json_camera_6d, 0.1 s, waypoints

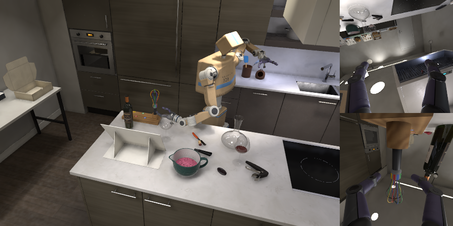R -79 -23 2013, -82 -42 40, -57 44 -70, 70, tips 0 -44 146, 0 42 147. L 866 -421 2108, -8 59 -80, 98 -10 -18, 126, tips 0 75 146, 0 -74 147. Base. Camera 1190, 2 -85 -53
{"right": {"position": [-0.079, -0.023, 2.013], "rotation": [-0.114, 0.795, 0.596, -0.567, 0.440, -0.696], "gripper": 0.070, "thumb": [0.000, -0.044, 0.146], "index": [0.000, 0.042, 0.147]}, "left": {"position": [0.866, -0.421, 2.108], "rotation": [0.187, 0.801, 0.569, 0.979, -0.103, -0.178], "gripper": 0.126, "thumb": [0.000, 0.075, 0.146], "index": [0.000, -0.074, 0.147]}, "base": [0.000, 0.000, 0.000]}

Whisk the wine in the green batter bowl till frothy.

{"right": {"position": [-0.062, -0.028, 1.996], "rotation": [-0.117, 0.794, 0.597, -0.569, 0.439, -0.695], "gripper": 0.080, "thumb": [0.000, -0.049, 0.146], "index": [0.000, 0.048, 0.147]}, "left": {"position": [0.866, -0.421, 2.107], "rotation": [0.187, 0.801, 0.569, 0.979, -0.102, -0.178], "gripper": 0.126, "thumb": [0.000, 0.075, 0.146], "index": [0.000, -0.074, 0.147]}, "base": [0.000, 0.000, 0.000]}
